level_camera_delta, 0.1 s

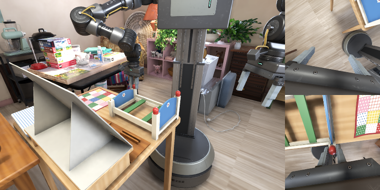R -59 379 854, -1 100 0, -83 -1 55, 23. L 372 260 490, -17 99 -2, -14 0 99, 110. Base. Camera 491, -1 46 89, 100 3 0

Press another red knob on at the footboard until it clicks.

R500499500500500500517 L501500500
